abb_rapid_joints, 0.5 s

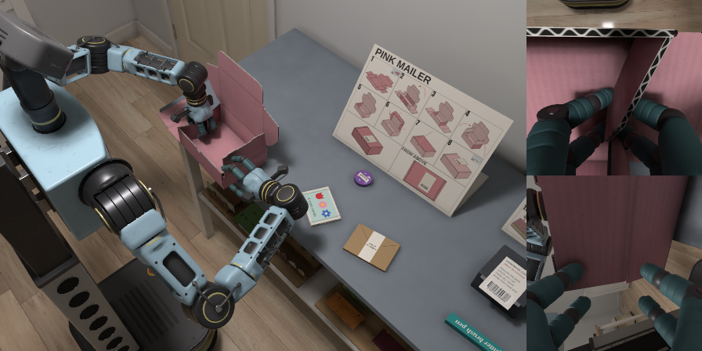R joints 1 43 -7 106 111 -83 102, 383 -153 900, -8 93 -35, 3 -35 -94, 53, tips 19 -36 131, 19 33 131, -19 33 131, -19 -32 131. L joints 62 32 -78 99 67 -91 -28, 447 97 818, 0 0 -100, 3 100 0, 0, tips 17 6 130, 19 -7 130, -19 -8 130, -19 6 130. Torso joints 666. Base. Camera -56 -857 1981, 36 48 -80, 76 -65 -4
T_ROB_R: MoveAbsJ [1.4,43.2,-6.6,106.0,111.3,-82.9,102.0], vmax, fine, tool0;
T_ROB_R: g_MoveTo 52.8;
T_ROB_R: Set_thumb [19.1,-36.4,130.7];
T_ROB_R: Set_index [18.6,32.6,131.0];
T_ROB_R: Set_middle [-18.6,32.7,131.0];
T_ROB_R: Set_ring [-18.6,-32.3,130.9];
T_ROB_L: MoveAbsJ [62.5,32.3,-77.7,99.0,66.8,-90.6,-27.8], vmax, fine, tool0;
T_ROB_L: g_MoveTo 0.0;
T_ROB_L: Set_thumb [17.3,5.8,130.0];
T_ROB_L: Set_index [18.6,-7.2,130.1];
T_ROB_L: Set_middle [-18.6,-8.3,129.9];
T_ROB_L: Set_ring [-18.6,5.7,129.7];
Set_torso [666.5];
Set_base [0.0,0.0,0.0];

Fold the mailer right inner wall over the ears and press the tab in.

T_ROB_R: MoveAbsJ [12.0,39.2,-11.9,97.7,108.2,-81.6,104.0], vmax, fine, tool0;
T_ROB_R: g_MoveTo 50.9;
T_ROB_R: Set_thumb [18.3,-34.3,131.3];
T_ROB_R: Set_index [18.6,33.0,131.0];
T_ROB_R: Set_middle [-18.6,32.6,131.1];
T_ROB_R: Set_ring [-18.6,-32.8,130.9];
T_ROB_L: MoveAbsJ [61.8,32.2,-78.3,98.5,66.0,-89.7,-27.9], vmax, fine, tool0;
T_ROB_L: Set_thumb [18.5,-7.6,123.7];
T_ROB_L: Set_index [18.6,13.3,119.4];
T_ROB_L: Set_middle [-18.6,9.7,120.7];
T_ROB_L: Set_ring [-18.6,-11.3,120.6];
Set_base [0.0,-0.1,0.0];
